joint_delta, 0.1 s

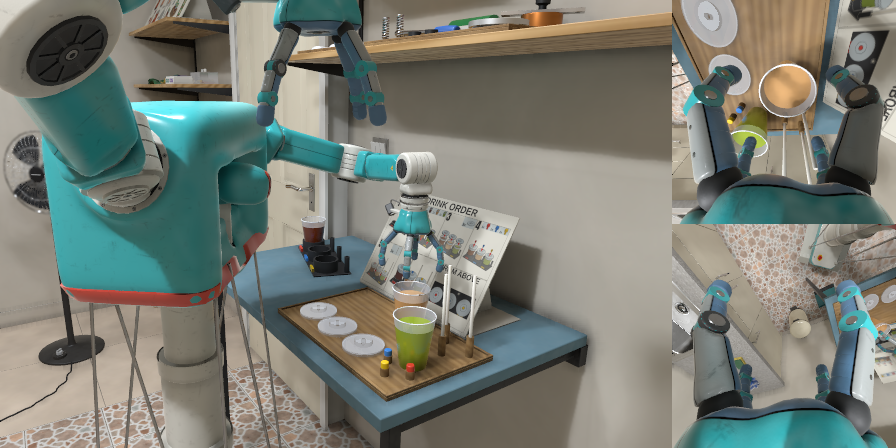R joints 110 92 -64 112 129 -115 -3, 302 -348 527, 0 0 -100, 54 84 0, 126, tips 0 -73 123, 72 0 123, 0 72 123, -72 0 123. L joints 57 48 -54 106 -105 97 143, 432 212 175, -1 0 -100, 17 98 0, 110, tips 0 62 123, 62 0 123, 0 -62 123, -62 0 123. Torso joints 576. Base. Camera 374 -874 549, -10 96 -25, 99 10 0

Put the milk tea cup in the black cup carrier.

Rr500500500 L486490488488478481493501t500500500i500500500m500500500r500500500 B500500500
